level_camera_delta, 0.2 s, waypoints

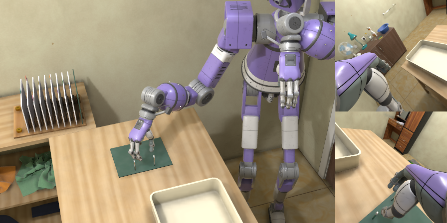R -133 1292 1373, 13 98 -14, -72 -1 -70, 48, tips 15 15 124, 24 78 126, 6 79 125, -10 40 66. L 339 952 1275, 0 100 0, 6 0 100, 96, tips 15 12 123, 21 -106 124, 4 -106 125, -13 -107 122. Base. Camera 1378, -2 62 78, 100 4 0

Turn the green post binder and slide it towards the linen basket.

R501514500500500500493t499500500i500501500m501499500r500500501 B500500500
